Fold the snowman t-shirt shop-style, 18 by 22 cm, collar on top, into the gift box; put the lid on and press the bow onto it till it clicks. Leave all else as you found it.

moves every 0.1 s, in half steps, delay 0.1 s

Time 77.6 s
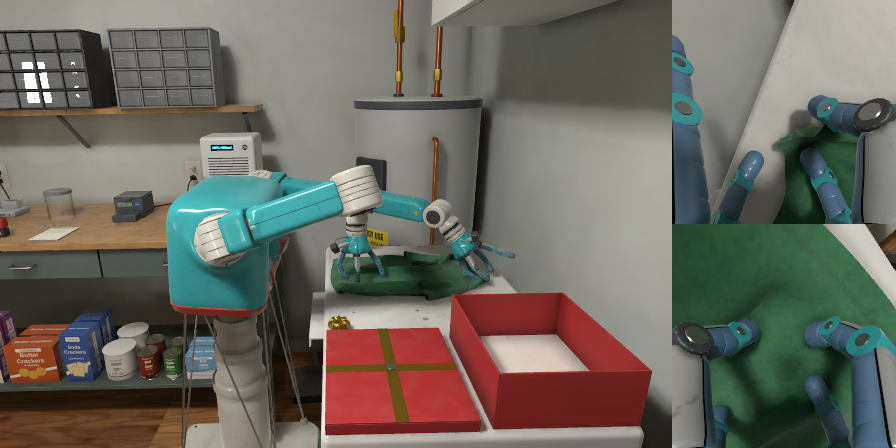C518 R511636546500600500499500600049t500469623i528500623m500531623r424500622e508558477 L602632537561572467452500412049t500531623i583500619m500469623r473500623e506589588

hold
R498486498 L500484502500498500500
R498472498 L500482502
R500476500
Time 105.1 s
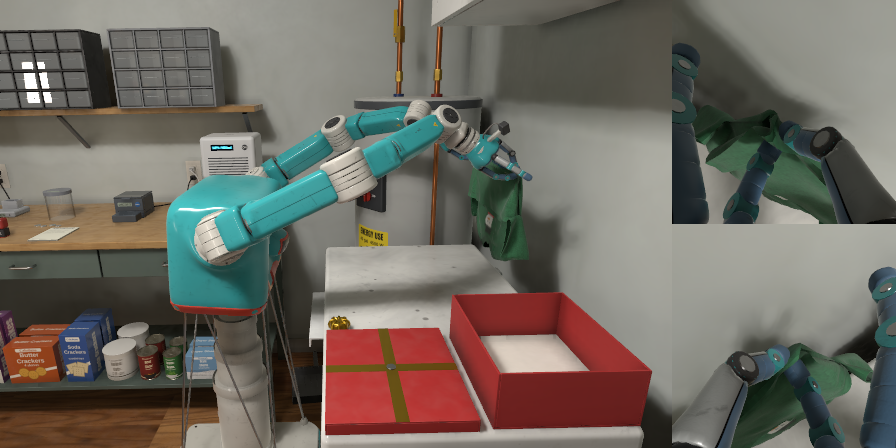C518 R604557515584554501446584500000t500496624i575500622m500509624r424500622e503549473 L603557586584554500554416500000t500504624i575500622m500491624r425500622e501542627

R468530499500500516500 L468528501500500516500
R460536500500500522500 L460536500500500522500
R456538501501500526500 L458540499501500526500
R456538501501500528500 L458538499499500528500
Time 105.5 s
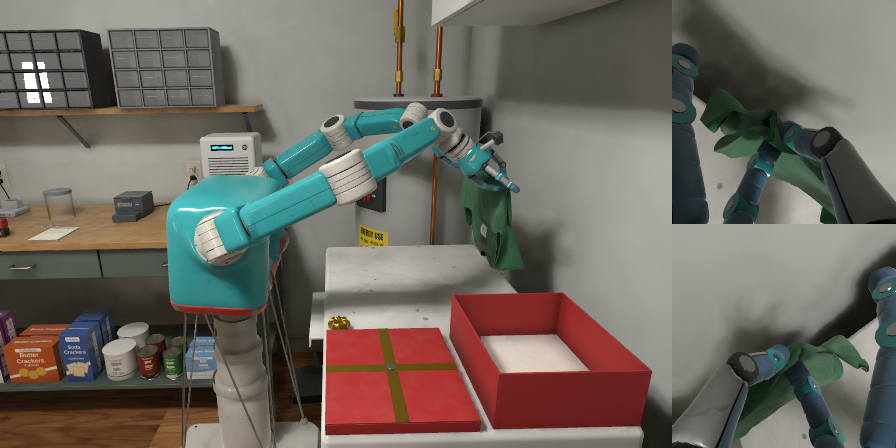C518 R596565515575566501434575500000t500496624i575500622m500508623r424500622e503549469 L596565586575566500566425501000t500504624i575500622m500491624r425500622e500542631

R456538501499500530500 L456538499499500530500
R456538499499500532500 L456538501499500532500
R456536501500500534500e498500504 L456536501499500532500
R456534501500500534500 L456534501501500532500
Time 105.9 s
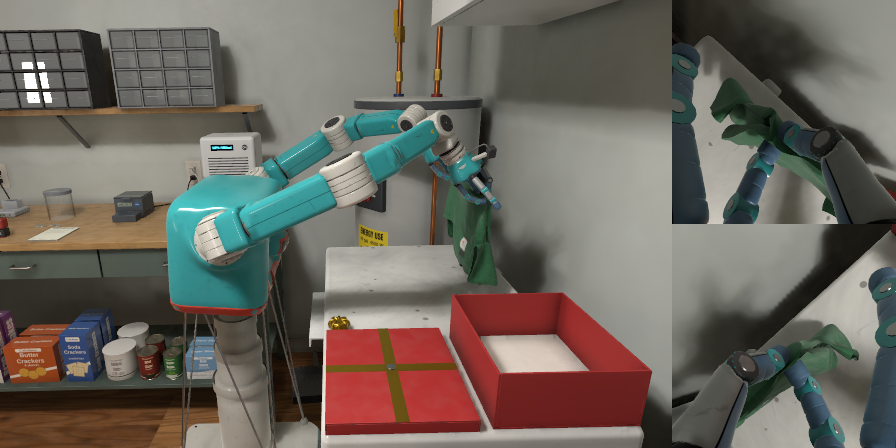C518 R587575515557582501418557500000t500497624i575500622m500509624r424500622e503550469 L586575586557582500582443501000t500504624i575500622m500491624r425500622e500543632

R456530501499500532500 L456532501501500532500
R456528499501500532500 L456530499499500532500
R456528499501500532500 L456528499500500534500
R454528501499500532500 L456526499499500532500
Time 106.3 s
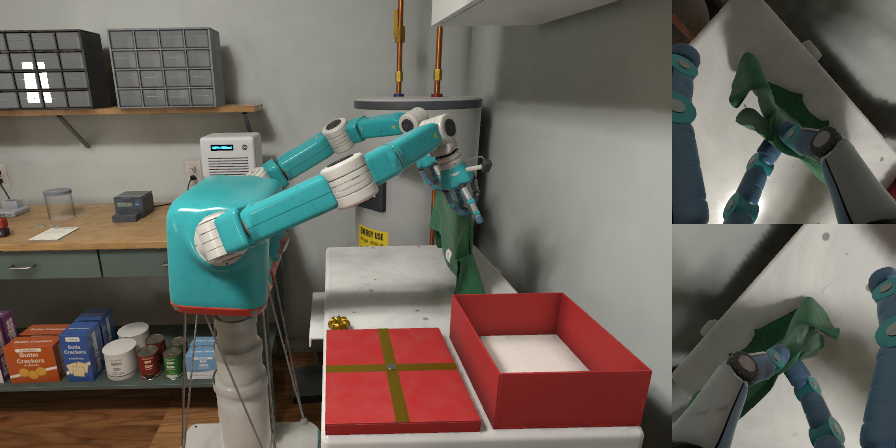C518 R577582515536593501407536500000t500496624i575500622m500509624r424500622e504551469 L576582586536593500593464501000t500503624i575500622m500491624r425500622e502545631

R456526501499498532500 L456526501499500532500
R456524501499500532500 L456526501501500532500t500464463
R458524501499500532500 L458524501501500532500
R460524500499500532500 L460524500499500532500
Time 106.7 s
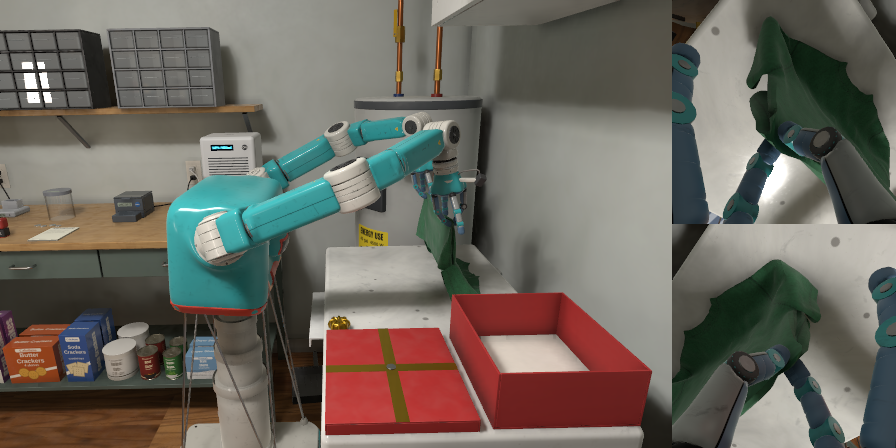C518 R567588515513599500401513499000t500496624i575500622m500509624r424500622e506554471 L567588585513599500599487501000t500503623i575500622m500491624r425500622e503548630

R460522500499500532500 L462522500499500532500
R460522500499500532500 L462522500499500532500
R462520498501500532500 L462522500499500532500
R464520500501500532500e507514513 L462520500499500532500
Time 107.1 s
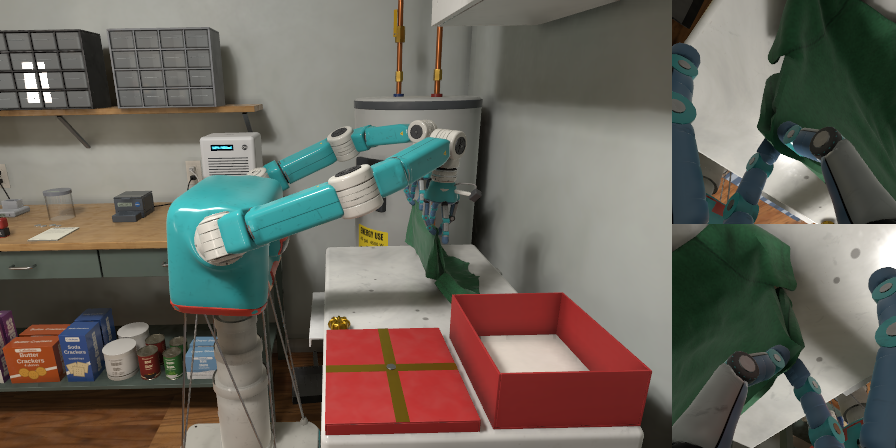C518 R558594515489599500401489499000t500497624i575500622m500508624r424500622e508558473 L558594585488599499599512501000t500503623i575500622m500491624r425500622e506552628

R466518500499500530500e505512513 L466518500501500530500
R470514499499500526500e503510512 L470514499501500526500
R476510499500500520500e503506508 L476510501500500520500
R484506500500500514500e501504508 L484506502500500514500
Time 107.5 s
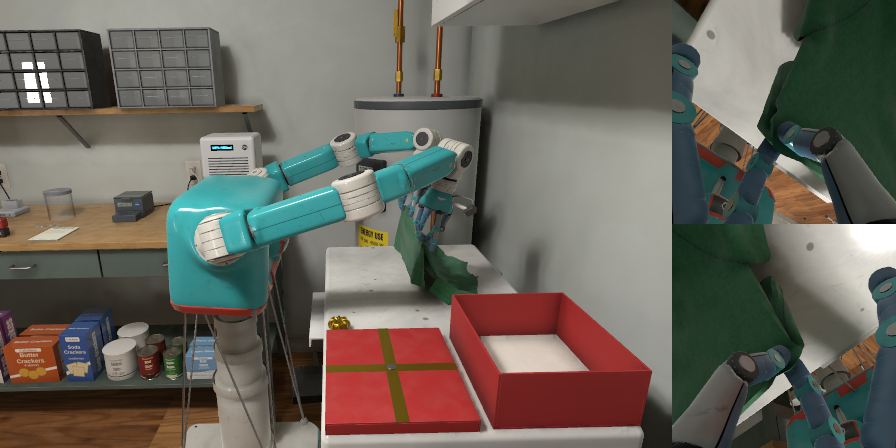C518 R552598515469595500405469500000t500497624i575500622m500508623r424500622e508560476 L551598585469595499595531502000t500503623i575500622m500490624r425500622e508556625

R490500501 L490502501501500508500
R496498500500500502500
hold
hold
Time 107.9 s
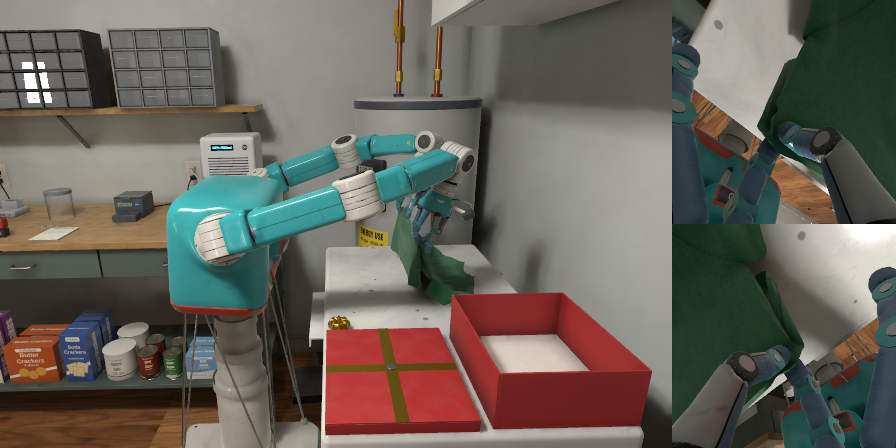C518 R551598515466594500406466500000t500497624i575500622m500508623r424500622e509560476 L550598585466594500594534502000t500503623i575500622m500490624r425500622e508557625

hold
hold
hold
hold
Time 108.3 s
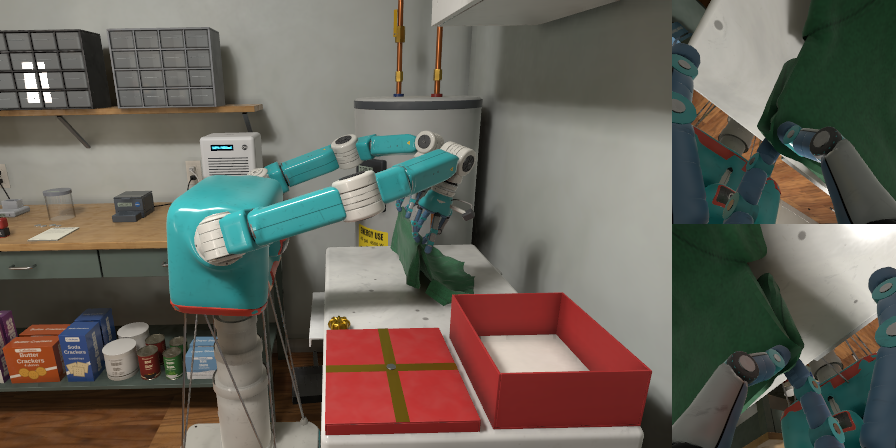C518 R551598515466594500406466500000t500497624i575500622m500508623r424500622e509560476 L550598585466594500594534502000t500503623i575500622m500490624r425500622e508557625

hold
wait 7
R500504500 L500504500
R502514500 L502514500
R506522499 L506524499
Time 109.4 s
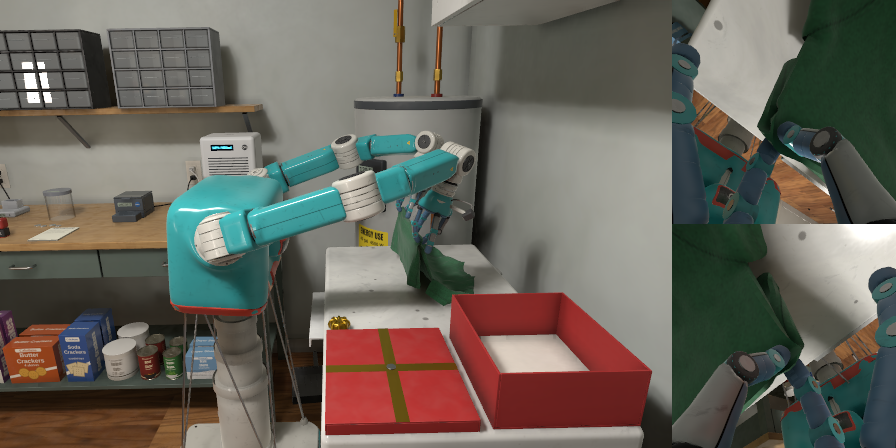C518 R551599515466594500406466500000t500497624i575500622m500508623r424500622e509561476 L550599585466594500594534502000t500503623i575500622m500490624r425500622e508558625

R508526499 L510528499
R512528501500500498500 L514526500
R518526500 L518524500500500498500
R522524500500500496500 L520524500500500496500
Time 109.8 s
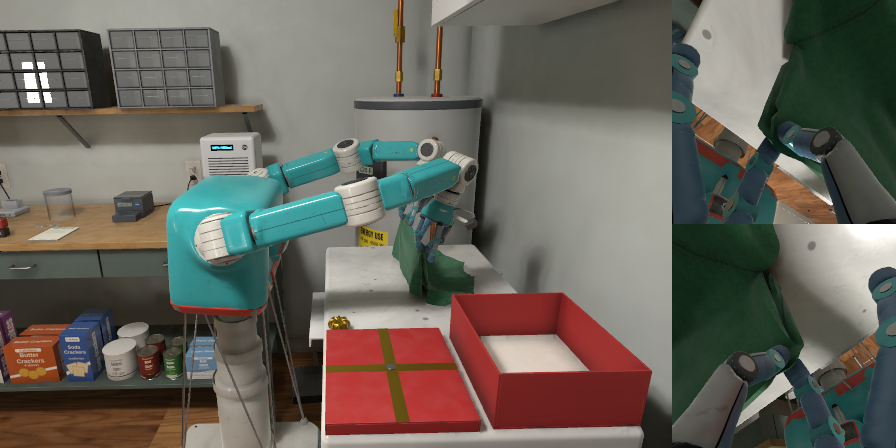C518 R554606515467594500406467499000t500497624i575500622m500508623r424500622e510565478 L553605585466594500594534502000t500503623i575500622m500490624r425500622e510562622

R524524499 L524524501500500496500
R520522500500500496500 L520522500500500496500
R514522498500500496500 L514522500500500496500
R502522500500500496500 L502522502502500496500
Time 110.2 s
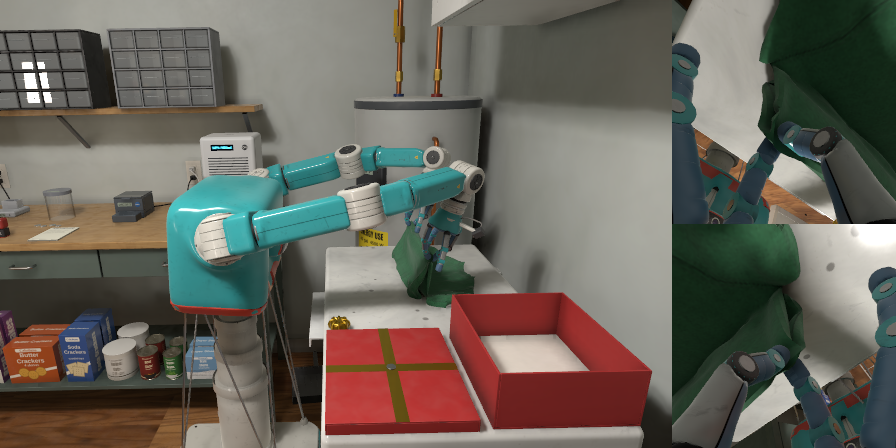C518 R559611515469595500405469500000t500497624i575500622m500508623r424500622e511568482 L558611585468595499595532501000t500503623i575500622m500490624r425500622e511566619

R492522501500500496500 L492522501502500496500
R484520500500500496500e496498464 L484520500500500496500
R478518500502500496500 L478518500500500496500
R478512500502500496500 L478514500500500496500
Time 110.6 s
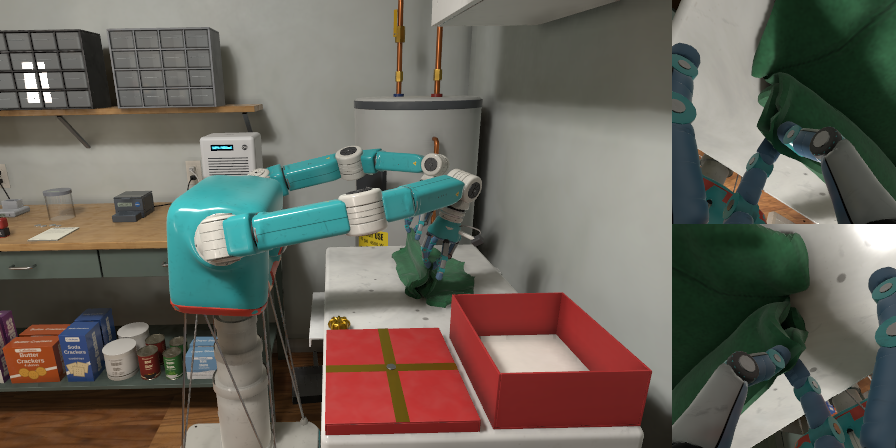C518 R557617515471596500404471500000t500497624i575500622m500508623r424500622e511569475 L557617585471596500596529501000t500503623i575500622m500490624r425500622e511566626

R482508498 L482508500
R490504499 L490502499
hold
L498498500
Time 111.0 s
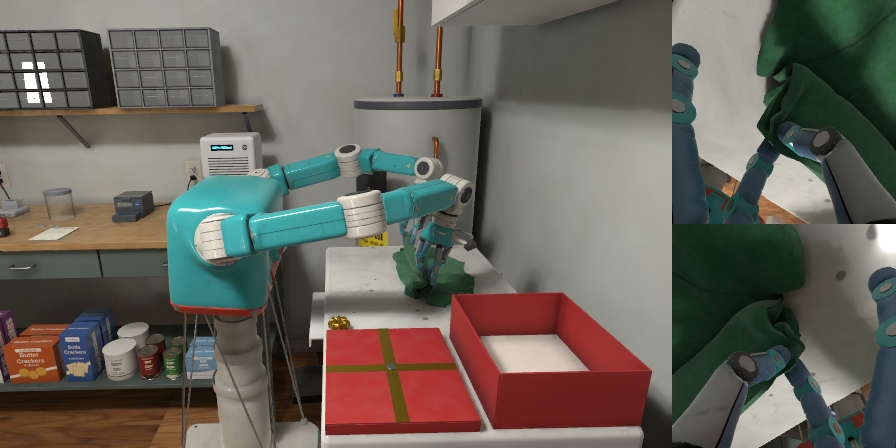C518 R554619515473596500404473499000t500497624i575500622m500508623r424500622e510569472 L554619585472596500596528501000t500503623i575500622m500490624r425500622e510566629

hold
R498496500
hold
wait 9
R492498501 L492498501
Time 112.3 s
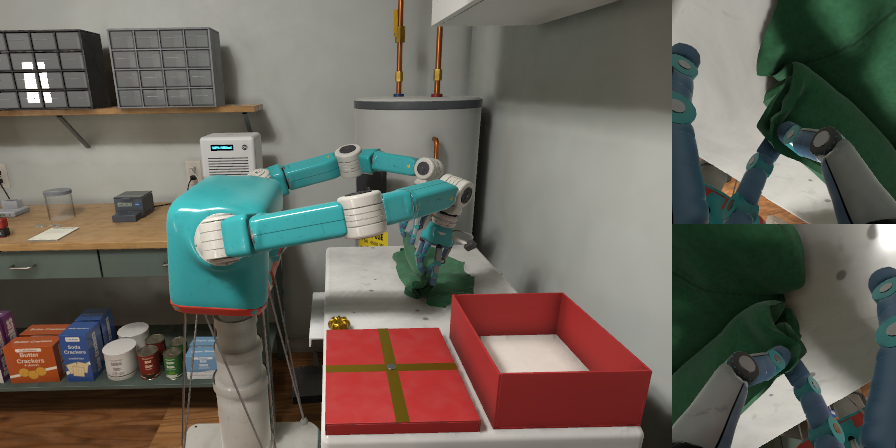C518 R555619515473596500404473499000t500497623i575500622m500508623r424500622e510569472 L554619585472596500596528501000t500503623i575500622m500490624r425500622e510566629

R486498500500500502500 L486498500500500502500
R480498498498500504500 L478498500500500504500
R474498499499500506500 L474498501501500506500
R472498501501500506500 L472498501499500506500
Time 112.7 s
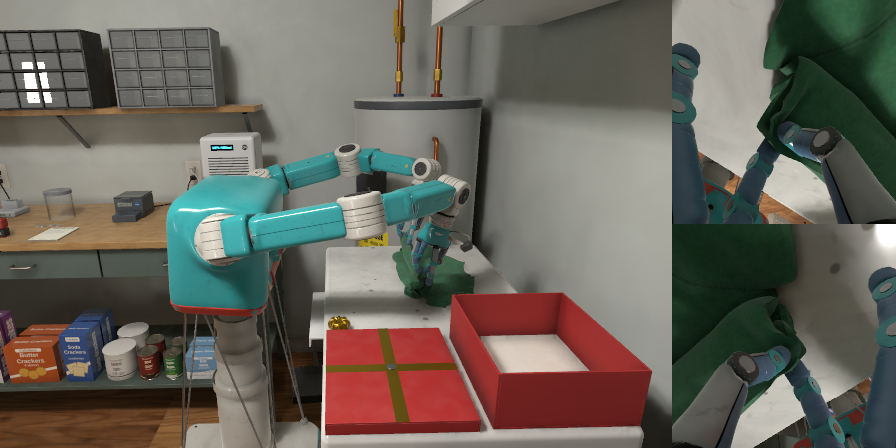C518 R551619515470595500405470499000t500497623i575500622m500508623r424500622e510569470 L550619585470595500595530501000t500503623i575500622m500490624r425500622e510565632

R472498499501500506500 L472498499499500506500
R472500499501500506500 L472500499501500506500e497490508
R472500499501500506500 L472500501501500506500e497492510
R474498501501500506500 L474498501499500506500
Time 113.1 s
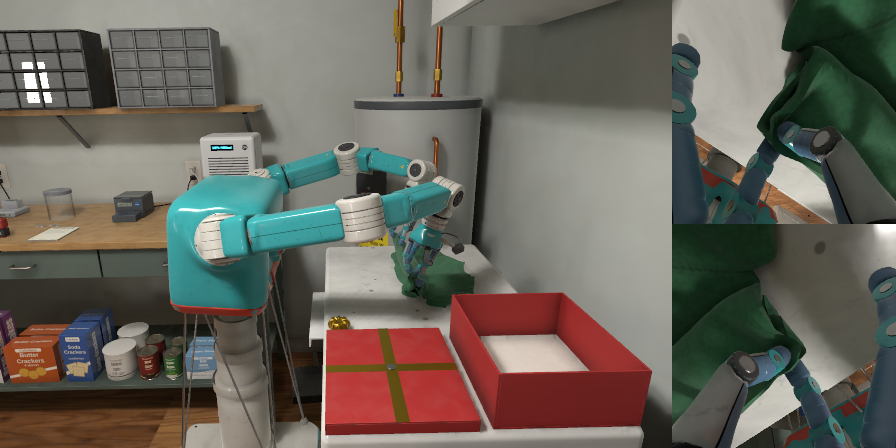C518 R545620515466594500406466499000t500497623i575500622m500508623r424500622e509569466 L544619585466594500594534502000t500503623i575500622m500490624r425500622e509564635

R478498502499500506500 L478500500499500506500
R484500500 L482500500500500504500
R488498499500500502500 L486498500
R492496499
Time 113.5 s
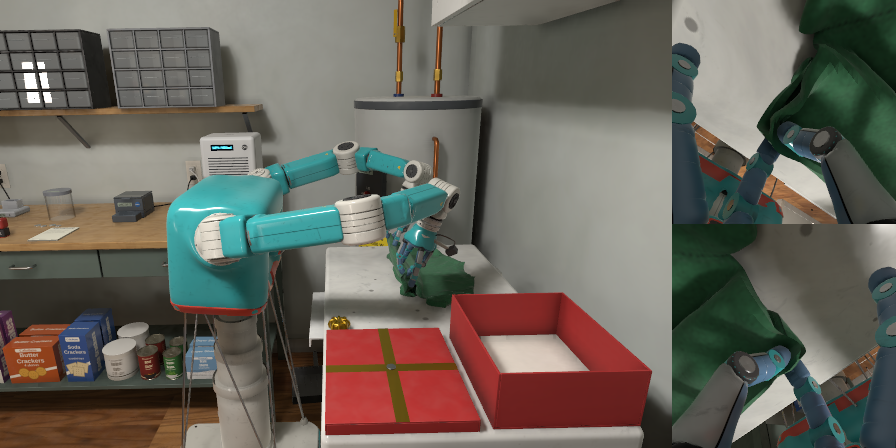C518 R541620515463593500407463499000t500497623i575500622m500508623r424500622e509569464 L540620585463593499593537501000t500503623i575500622m500490624r425500622e509564637

hold
R498498500
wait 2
R506496499500500498500 L506496499500500498500
R518498500499500494500 L518496500500500496500
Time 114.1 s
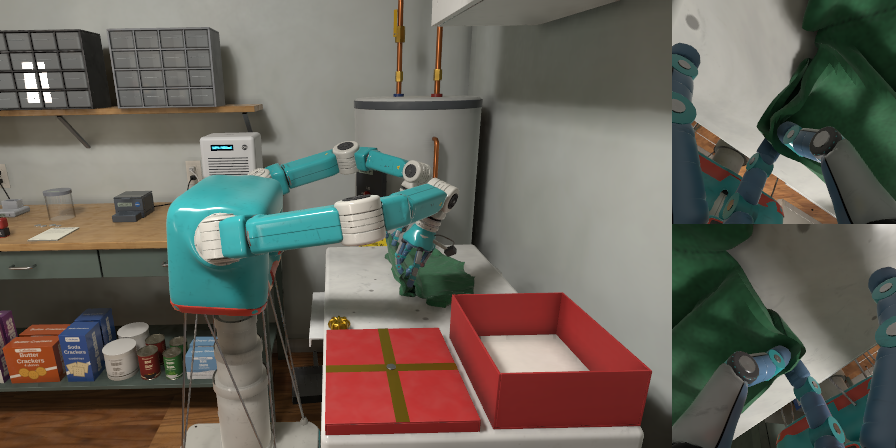C518 R541620515463593500407463499000t500497623i575500622m500508623r424500622e509569464 L540620585463593499593537501000t500503623i575500622m500490624r425500622e509564636

R528498501499500492500 L528498501501500492500
R532498501501500490500 L532500501501500490500
R534498500501500488500e502492516 L534500500501500488500
R534500498499500488500 L534500500499500488500
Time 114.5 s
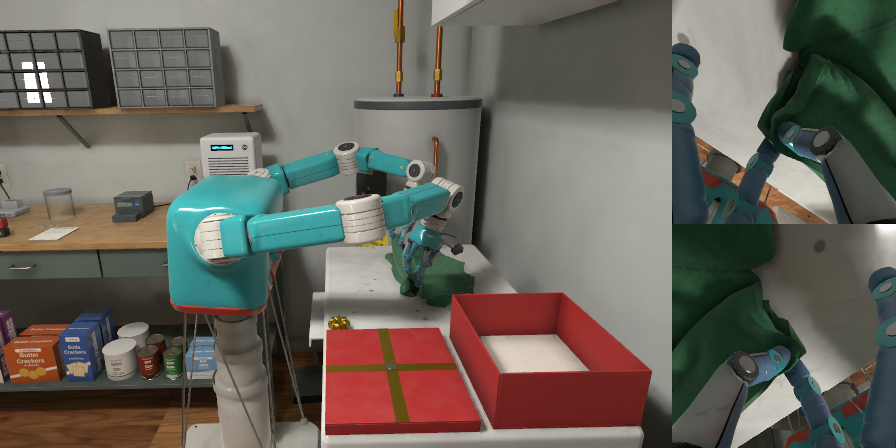C518 R548620515469595500405469499000t500497623i575500622m500508623r424500622e510569468 L547620585468595500595532501000t500503623i575500622m500490624r425500622e509565633

R532500501499500488500 L532500501499500488500
R532502501501500488500 L532502499501500488500
R530504499500500486500 L530504499500500486500
R528510499500500484500 L528508501500500484500
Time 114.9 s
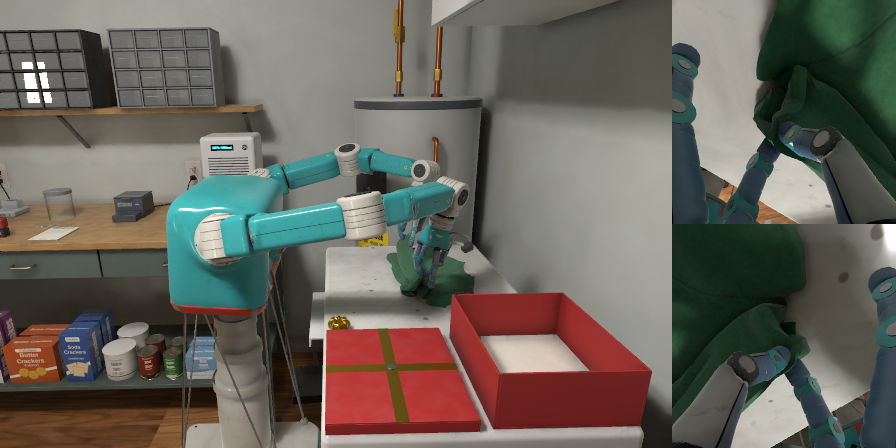C518 R556621515477597500403477499000t500497623i575500622m500508623r424500622e510569470 L555621585477597500597523501000t500503623i575500622m500490624r425500622e510565630

R526516501500500482500 L528516503500500482500
R526520501500500482500 L526520501500500484500
R524522499500500484500 L524522499500500484500
R520522498500500486500t500535464 L520520500500500486500
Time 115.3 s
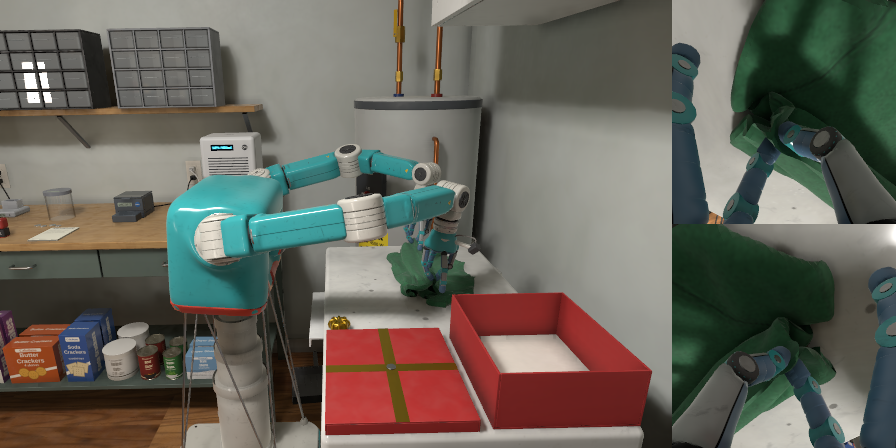C518 R562625515490599500401490499000t500498623i575500622m500509624r424500622e510571470 L561625586489599500599511501000t500503623i575500622m500491624r425500622e510567631

R514518498499502490500 L514516500501500490500
R510512499499500492500 L508512499499500492500
L504506500
hold
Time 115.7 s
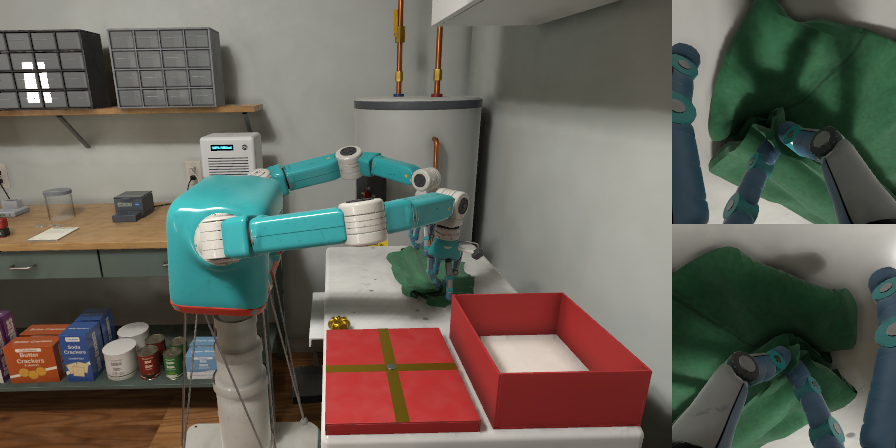C518 R565629515497600500400497499000t500498623i575500622m500508623r424500622e511572469 L565629585496600500600504501000t500503623i575500622m500491624r425500622e510568631

hold
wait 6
Rt500533467i501500500m500457449r499500500 L498496500t500467467i501500499m500544448r499500500
R500496498t500517483i508500496m500471473r492500496 L498496502t500482483i509500496m500531472r493500497
Rt500493496i513500493m500499494r486500492 L498494502t500506496i517500490m500502493r485500492
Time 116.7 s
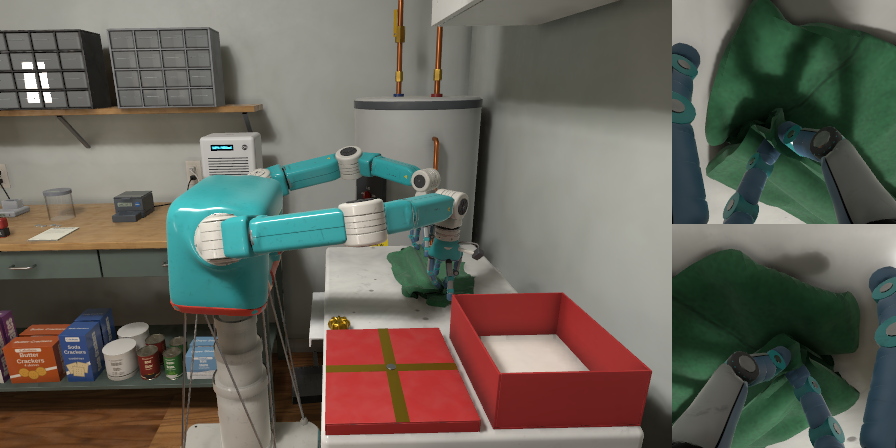C518 R565629515497600500400497499000t500497623i577500621m500508623r422500621e511572469 L565629586496600499600504501000t500504623i578500621m500491624r423500621e510568631

R498494498t500475500i518500489m500520500 L498494502t500524500i516500490m500481499r484500490
R498494498t500473501m500524501r489500492 L498494502t500527501i511500492m500477501r487500491
R498492496t500478502i509500493m500523503r491500493 L498494502t500522502i507500494m500478503r491500493
Rt500493501m500510501 L498492502t500507500i504500496m500491501
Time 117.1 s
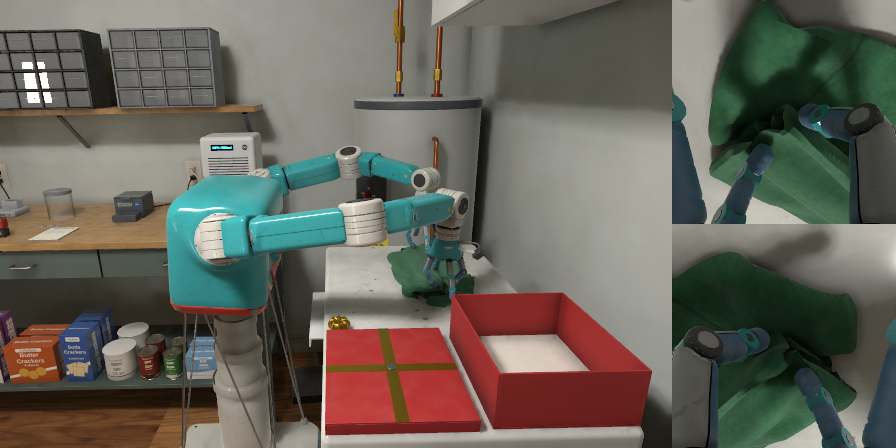C518 R565629514497600500400497499043t500470623i594500610m500527623r408500612e510572469 L565629586496600499600504501043t500530623i594500611m500473623r406500611e510567632

R498492498t500500501m500502501 L498492502t500499500
Rt500503500 L498494502i502500498m500501500
R498492498m500498500r499500499 L498494502i502500498
L498492502i502500498
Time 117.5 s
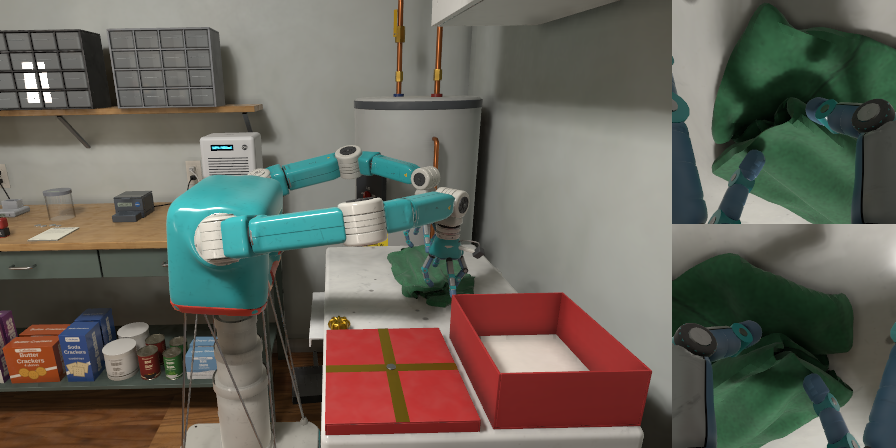C518 R565628514497600500400497499045t500471623i596500609m500530623r404500609e510572468 L565628587496600499600504501045t500529623i593500612m500471623r404500609e510567632

R498494500
R498494500 L498494500i504500496
hold
hold
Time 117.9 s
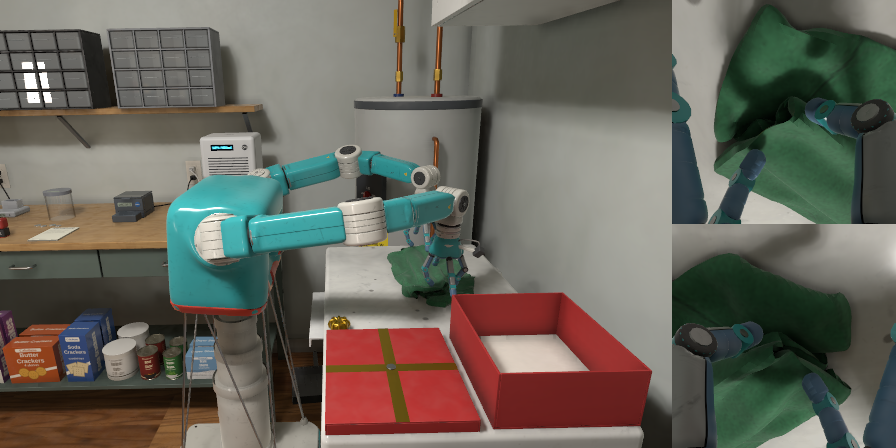C518 R565627514497600500400497499044t500471623i596500609m500529623r404500608e510571468 L565627587496600499600504501044t500529623i592500612m500471623r404500609e510567632

hold
R488490503t500505500m500495500 L486490498t500496500m500504500
R474482505500502498500 L473484495502500498500
R460478506500502496500t500505500m500495500e489476473 L461478492502500496500t500496500m500504500
R453482509502500496500t500504500m500495500e487474469 L453480491500500496500t500496500m500504500
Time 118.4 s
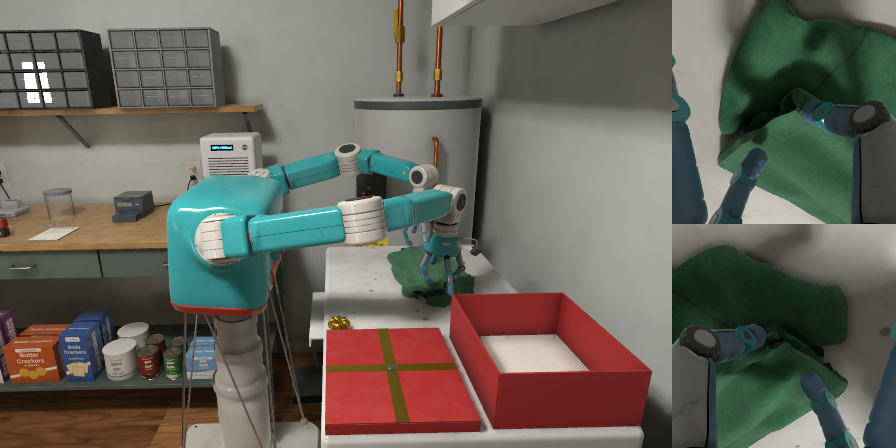C518 R562625515498600500400498500036t500476623i596500609m500525623r404500608e509568465 L561625586497600500600503501038t500525623i592500612m500474623r404500609e509564635

R451488509500500496500t500509497i499500501m500486495r502500502 L449488493500500496500t500496500m500504500
R451494509t500502500i500500499m500497500r499500500 L451496493t500497499m500506498
R451504507t500508497i499500501m500488495r502500502 L451506493t500486494i502500498m500521491r502500502
R454512507t500497502i501500499m500504502r500500499 L453512495t500497499i504500497m500505498r501500500
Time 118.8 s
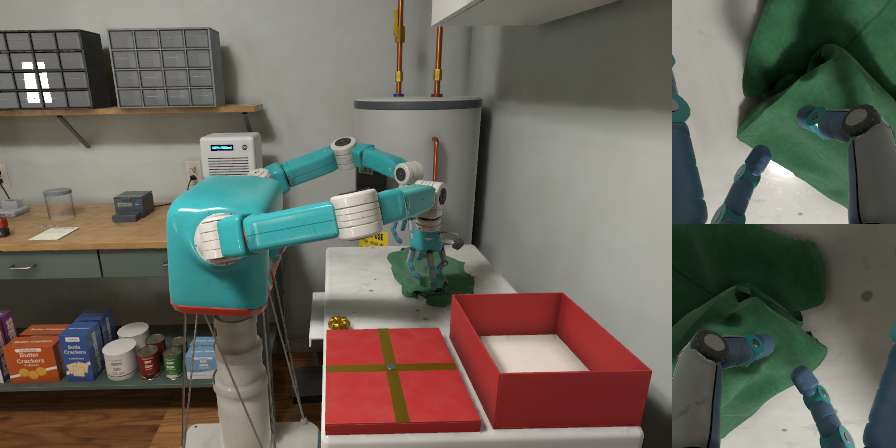C518 R552624516500600500400500500022t500482622i595500609m500517622r403500608e506565459 L551624584500600500600500501027t500521622i592500612m500480622r404500609e506560641

R458520506m500505502 L457518495t500491496i502500498m500513494r502500502
R462522504r497500497 L461522496t500507504i504500496m500490505r499500499
R470520503i501500499r498500498 L470522497r497500497
R480516502r498500498 L478516498t500507503m500490505r497500497
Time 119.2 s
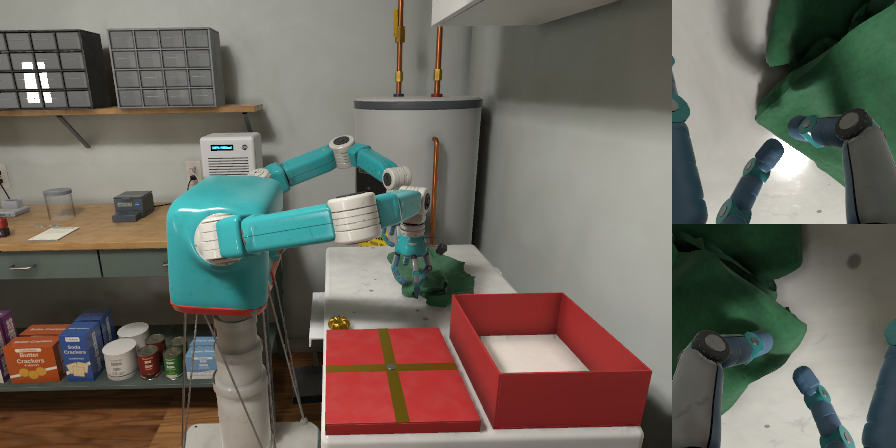C518 R543628518500600500400500500027t500479623i595500610m500520623r407500611e506567456 L542628583500600500600500501016t500516621i592500612m500487620r406500611e505560644

R488508501 L488506499
Rr498500498 Lr498500498
Rr498500498 L498498500
Rr498500498
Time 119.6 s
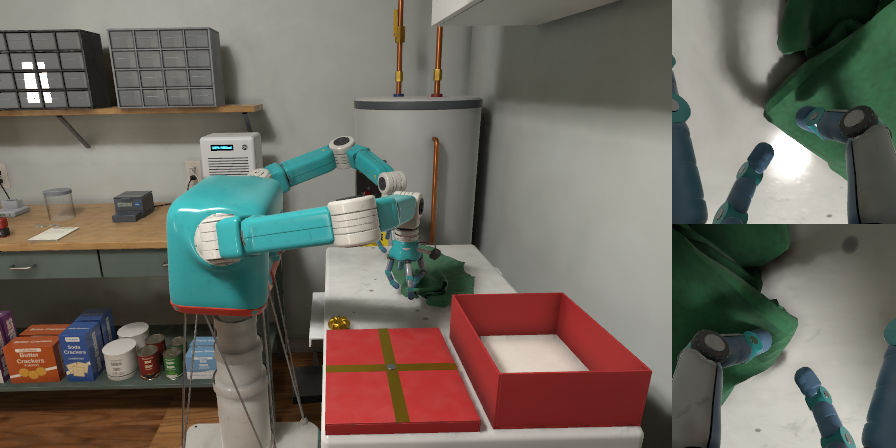C518 R541630518500600500400500500028t500479624i595500610m500521623r409500613e506567455 L541630583500600500600500501027t500521623i592500612m500480623r406500611e505561645

R500498500r498500498
R502504500r498500498 L500504500e500498498
R504512500 L502512500e502500496
R506516499 L502516500
R506516501r496500497 L502518500
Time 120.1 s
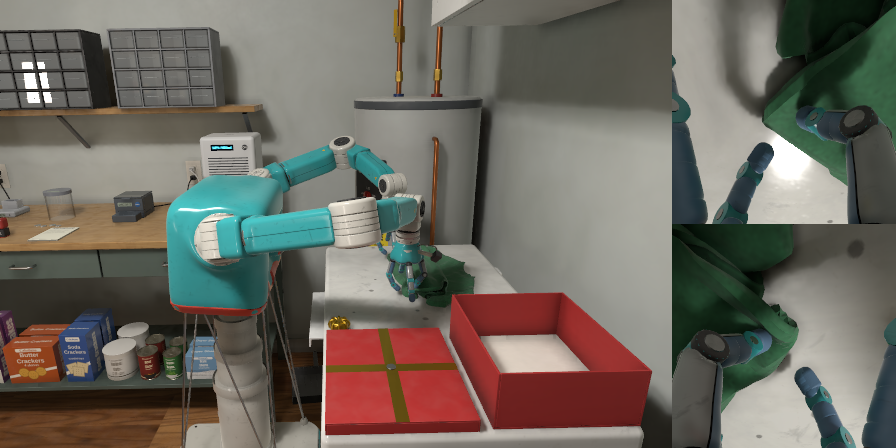C518 R542633518500600500400500500028t500479624i595500610m500521623r410500614e506569456 L541633583500600500600500501027t500521623i592500612m500480623r406500611e506561644

R504516502 L500518500
R504514500 L500516500
Rr497500497 L500508500
Rt500499500r497500497
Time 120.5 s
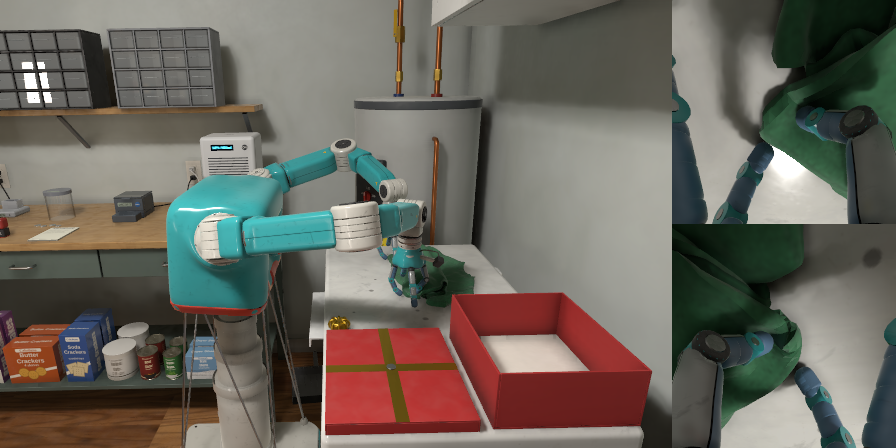C518 R544635518500600500400500500026t500481623i595500610m500521623r407500611e507570456 L541636583500600500600500501027t500520622i592500612m500480623r406500611e506563644

Rr497500497 Lt500501501
Rt500498501
R498502500t500502501i501500499m500496500 Lt500498501m500504500
R498500500t500503501m500495500 Lt500496501m500505500
Rt500504501m500495500 Lt500496500m500505500
Rt500504501m500495500 Lt500495500m500506500
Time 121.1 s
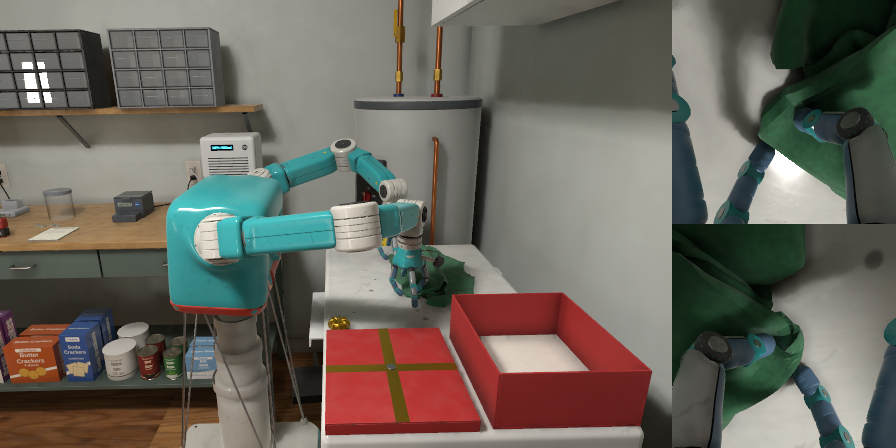C518 R544635518501600500400501500020t500484623i595500610m500517623r407500611e507570456 L542636583500600500600500501020t500517623i592500612m500483623r406500611e506563644

Rt500504500m500495500 Lt500495500m500506500
Rt500505500m500495500 Lm500506499
Rt500504500m500494500 L498500500t500496500m500506499
Rt500504501m500494500 Lt500496501m500506500
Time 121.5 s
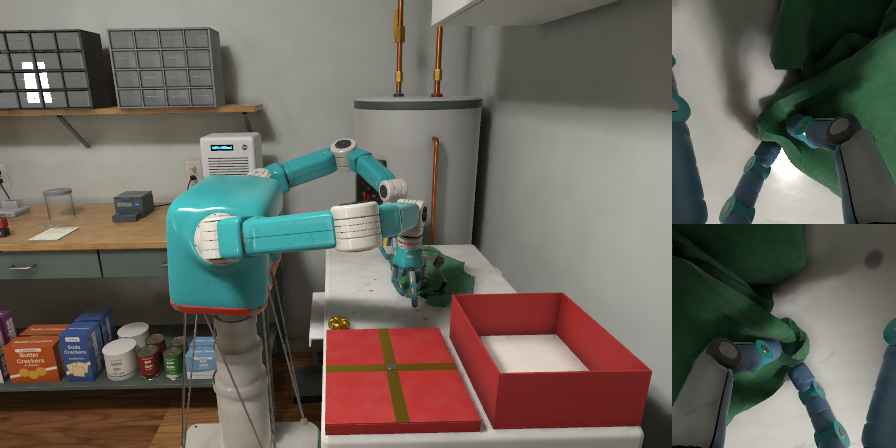C518 R544635518500600500400500500009t500490623i595500610m500512624r407500611e507570456 L542636583500600500600500501008t500511623i592500612m500489623r406500611e506563644

Rt500504500m500494499 Lt500496500m500505500
Rt500504500m500493499 Lt500496500m500506499
Rt500505500m500492500 Lt500495500m500509501
Rt500499500m500491501 Lt500500499
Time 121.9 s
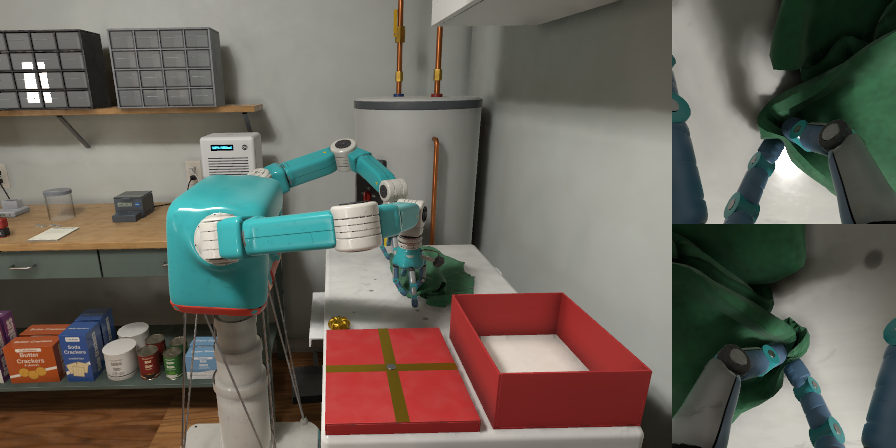C518 R544635518500600500400500500002t500493623i595500610m500509625r407500611e507570456 L542636583500600500600500501002t500507623i592500612m500492625r406500611e506563644

R498502498t500509495m500483493 Lt500492495m500517493r498500498
Rt500525482i499500501m500466469r499500499 L498506500500500500500t500475482i502500498m500536470r500500499
R500504498500500500500t500537468i497500503m500457443r502500502 Lt500464469i499500501m500546444r502500502
Rt500538463i494500505m500455435r504500503 Lt500462463i497500502m500548434r504500503
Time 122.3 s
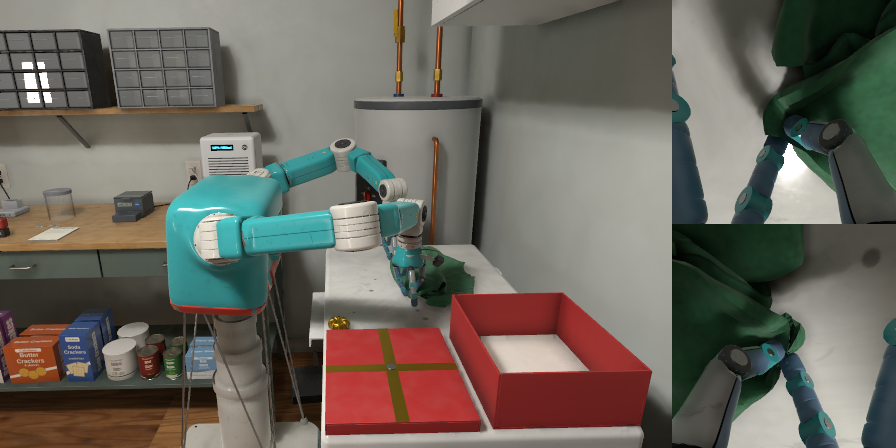C518 R544635518500600500400500500000t500494624i594500611m500507626r407500612e507570456 L541636583500600500600500501000t500508624i592500613m500495627r408500612e506563644

Rt500536464i493500505m500454436r505500504 Li496500503r505500503
Ri494500504m500454437r505500503 Lt500463464i496500503m500548435r505500503
Rt500535465i496500503r505500503 Li494500504r506500504
Ri494500504r504500503 Li496500503r506500503
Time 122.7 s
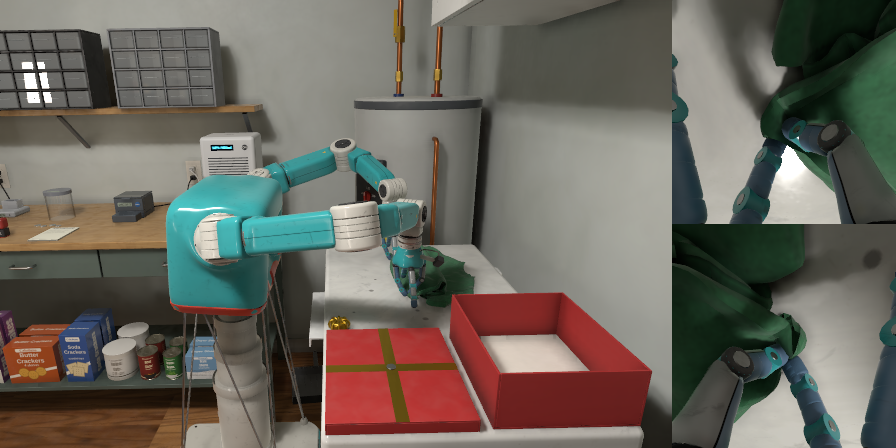C518 R544635518501600500400501500000t500495623i587500616m500507626r413500616e507570456 L541636583500600500600500501000t500508624i587500616m500495627r414500616e506563644

Rr506500503 Lr506500503
Ri498500501r505500503 Li499500501r506500503
Ri499500500r502500501 Li500500499r505500503
Ri499500500r503500502 Lr505500502
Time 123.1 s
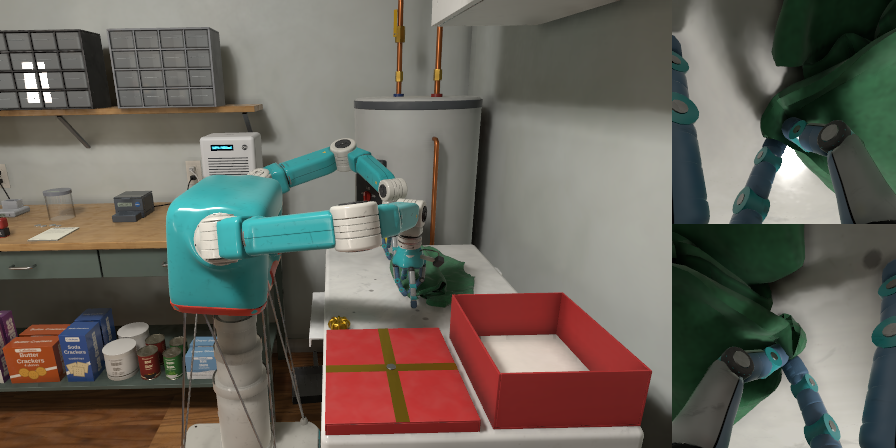C518 R544635518501600500400501500000t500495623i582500619m500507626r419500619e507570456 L541636583500600500600500501000t500508624i584500618m500495627r421500620e506563644

Ri497500501 Li500500499
Ri496500502r502500501 Li495500503r502500501
Ri495500502 Li494500503
Li494500503
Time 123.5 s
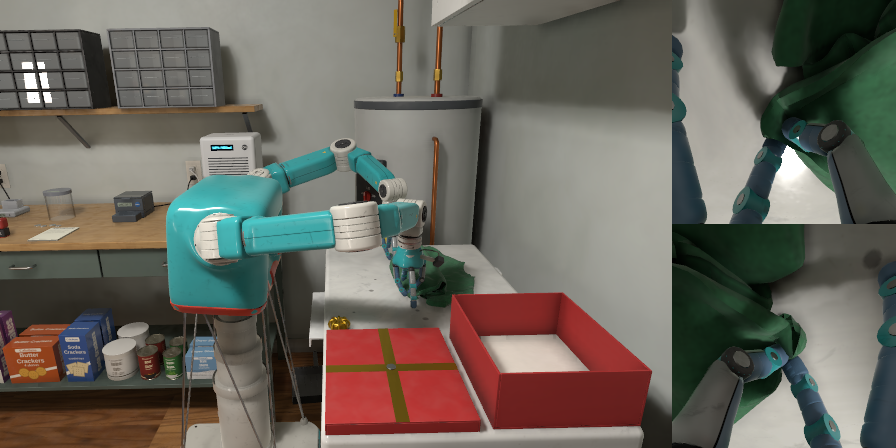C518 R544635518501600500400501500000t500495623i579500620m500507626r421500621e507570456 L541636583500600500600500501000t500508624i581500619m500495627r425500622e506563644

R498500500r501500500 L502502502i496500502
R498494500 L500496500i497500501
R496488500r502500501 L498488500
R494478501r503500501 L498478500
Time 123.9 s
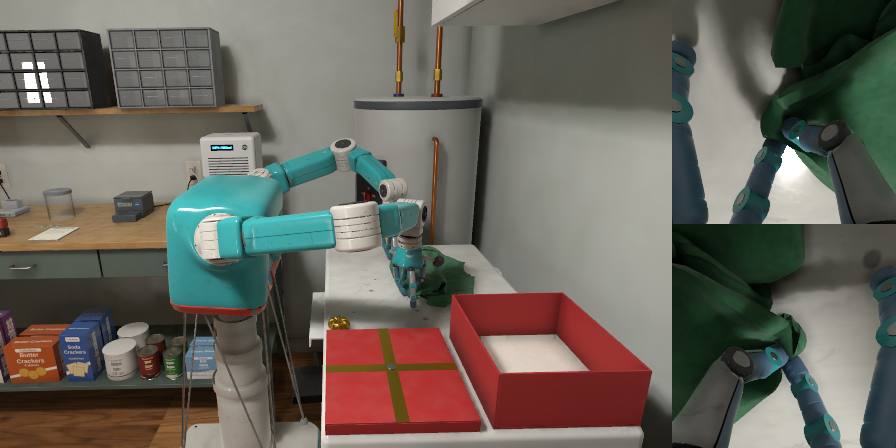C518 R544635518500600500400500500000t500495623i576500621m500507626r422500621e506570456 L541636583500600500600500501000t500508624i576500622m500495627r425500622e506562644

R494470499e496480500 L496470500
R494468499 L496468500
R494470501 L496468500
R496474500 L496470500
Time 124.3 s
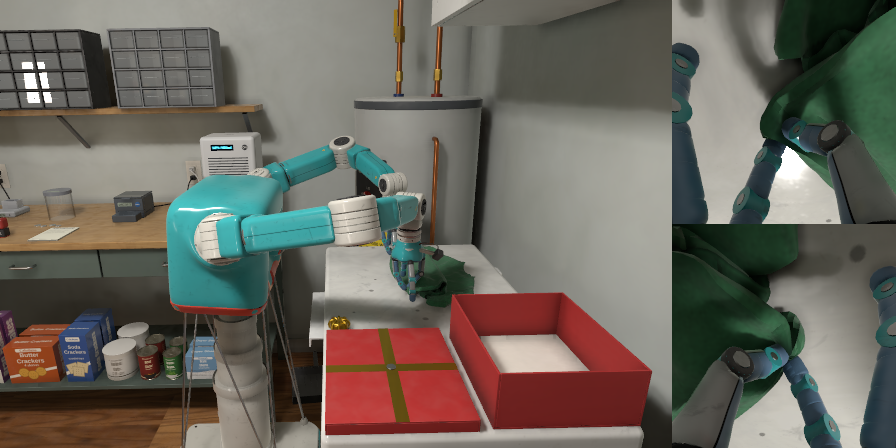C518 R543629518500600500400500500000t500495623i576500621m500507626r425500622e505566456 L541630583500600500600500501000t500508624i575500622m500495627r425500622e505559644

R496476500 L496474500
R496482500 L498480500
R496488500 L498486500
R498492500 L498492500
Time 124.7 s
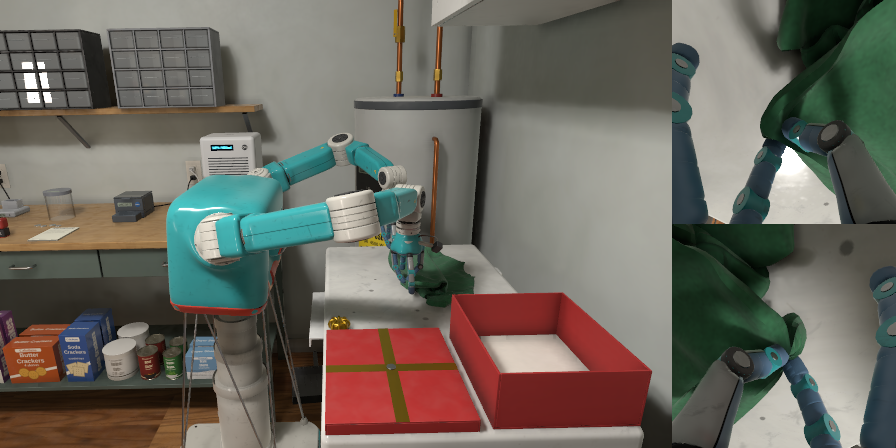C518 R542625518500600500400500500000t500495623i576500621m500507626r425500622e505565456 L541625583500600500600500501000t500508624i575500622m500495627r425500622e504557645

hold
hold
hold
R492488499 L492486499
R486476498500500498500 L486474500500500498500
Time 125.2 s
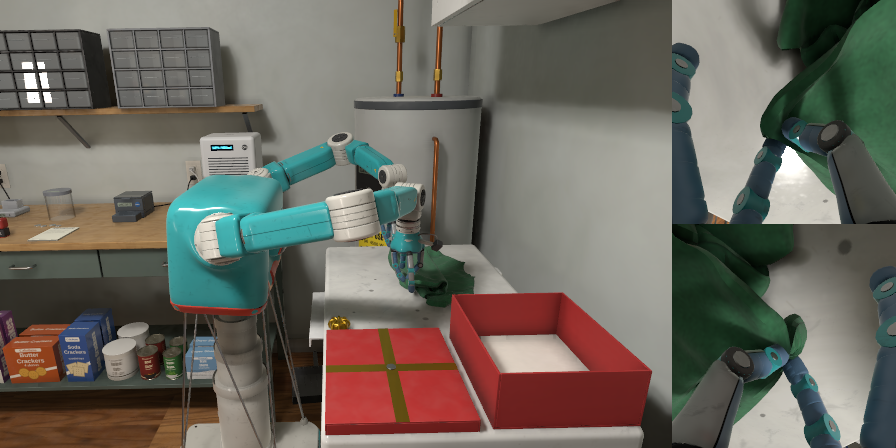C518 R542625518500600500400500500000t500495623i576500621m500507626r425500622e505564455 L541625583500600500600500501000t500508624i575500622m500495627r425500622e504557645

R480464498 L478464502500500496500
R476458499500500496500 L474460503500500496500
R474458499502500496500 L472460501
R472464497502500496500 L470464501500500498500
